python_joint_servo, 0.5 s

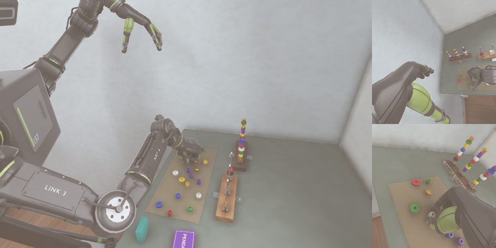R joints 51 10 -58 86 27 -75 52, 547 44 15, -4 17 -99, 98 18 -1, 2, tips 15 34 124, 16 58 126, 7 44 72, -10 41 64, -21 39 58. L joints 137 39 -89 101 -81 96 -118, 425 142 438, 0 0 -100, -100 0 0, 96, tips 15 12 123, 21 -106 124, 4 -106 125, -13 -107 122, -28 -104 102. Torso joints 372. Base. Camera 393 -632 544, 19 86 -47, 97 -24 -4
right.servo_j([0.895, 0.180, -1.020, 1.509, 0.466, -1.307, 0.911])
right.gripper.move(0.002)
right.move_thumb(0.015, 0.034, 0.124)
right.move_index(0.016, 0.058, 0.126)
right.move_middle(0.007, 0.044, 0.072)
right.move_ring(-0.010, 0.041, 0.064)
right.move_little(-0.021, 0.039, 0.058)
left.servo_j([2.392, 0.687, -1.555, 1.767, -1.413, 1.669, -2.052])
left.gripper.move(0.096)
left.move_thumb(0.015, 0.012, 0.123)
left.move_index(0.021, -0.106, 0.124)
left.move_middle(0.004, -0.106, 0.125)
left.move_ring(-0.013, -0.107, 0.122)
left.move_little(-0.028, -0.104, 0.102)
torso.move(0.372)
base.move(0.000, 0.000, 0.000)

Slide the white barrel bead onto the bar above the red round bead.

right.servo_j([0.950, 0.193, -0.999, 1.541, 0.518, -1.367, 0.906])
right.gripper.move(0.000)
right.move_thumb(0.016, 0.040, 0.123)
right.move_index(0.017, 0.052, 0.124)
right.move_middle(0.007, 0.044, 0.071)
right.move_ring(-0.010, 0.041, 0.062)
right.move_little(-0.022, 0.039, 0.056)
left.servo_j([2.393, 0.686, -1.555, 1.765, -1.412, 1.670, -2.053])
